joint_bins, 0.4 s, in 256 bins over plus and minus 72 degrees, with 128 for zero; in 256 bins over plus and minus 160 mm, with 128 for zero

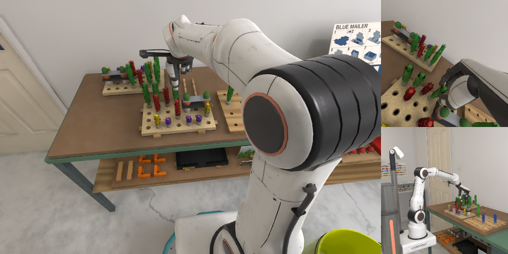R joints -15 7 100 -25 43 12, 666 150 163, 2 1 -100, 100 1 2, 22, tips 21 45 177, 35 91 179, 9 87 177, -15 61 80, -31 59 72. Torso joints 326. Base. Camera 18 149 629, 65 -7 -76, -10 -100 0

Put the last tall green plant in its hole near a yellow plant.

131 125 123 131 135 119 56 128 127 128 127 127 128 128 130 129 128 126 133 128 126 134 128 128 128 128
